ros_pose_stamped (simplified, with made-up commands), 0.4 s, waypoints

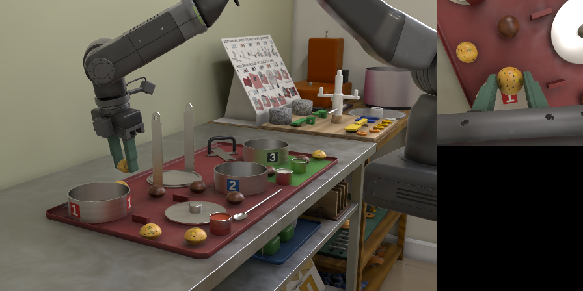R 575 388 98, 0 -18 -98, -100 3 0, 36. Base. Camera -274 1073 406, 63 -73 -24, -76 -65 0
pose: {position: {x: 0.5754, y: 0.3881, z: 0.0982}, orientation: {x: 0.693, y: -0.715, z: 0.063, w: 0.064}}
gripper: {position: 0.0361}
base: {forward: 0.0000, left: 0.0000, turn_left: 0.000}

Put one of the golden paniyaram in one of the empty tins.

pose: {position: {x: 0.5793, y: 0.4197, z: 0.0849}, orientation: {x: 0.651, y: -0.754, z: 0.058, w: 0.069}}
gripper: {position: 0.0358}
base: {forward: -0.0001, left: 0.0000, turn_left: 0.000}
